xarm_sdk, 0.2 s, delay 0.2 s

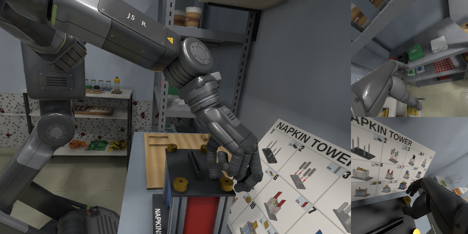R 282 -644 195, 0 0 -100, 49 -87 0, 35, tips 15 22 124, 24 72 126, 6 71 125, -10 40 66, -21 39 59. L 338 425 400, 0 0 -100, -100 0 0, 96, tips 15 12 123, 21 -106 124, 4 -106 125, -13 -107 122, -28 -104 102. Base. Camera 39 -859 399, 46 83 -30, 88 -46 9
right.set_servo_cartesian([281.7, -644.3, 195.1, -180.0, 0.2, 29.2])
right.set_gripper_position(307)
right.move_thumb(14.6, 21.9, 124.4)
right.move_index(23.6, 71.7, 125.8)
right.move_middle(6.3, 71.3, 125.0)
right.move_ring(-10.0, 40.3, 65.9)
right.move_little(-21.5, 39.1, 59.5)
left.set_servo_cartesian([338.1, 425.1, 400.5, -180.0, 0.1, -89.9])
left.set_gripper_position(850)
left.move_thumb(15.0, 12.0, 123.1)
left.move_index(21.1, -105.6, 124.2)
left.move_middle(4.0, -106.2, 125.3)
left.move_ring(-12.6, -106.9, 121.5)
left.move_little(-28.2, -104.4, 102.2)
base.move(0.0, 0.0, 0.0)

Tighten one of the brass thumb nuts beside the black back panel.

right.set_servo_cartesian([281.4, -644.0, 189.2, -179.9, 0.2, 29.1])
right.set_gripper_position(304)
right.move_thumb(14.4, 22.1, 124.6)
right.move_index(23.6, 71.6, 125.8)
right.move_middle(5.8, 71.5, 124.9)
right.move_ring(-10.1, 40.3, 65.8)
right.move_little(-21.2, 39.1, 59.6)
left.set_servo_cartesian([338.1, 425.2, 400.4, -180.0, 0.1, -89.9])
base.move(-0.2, 0.1, 0.0)
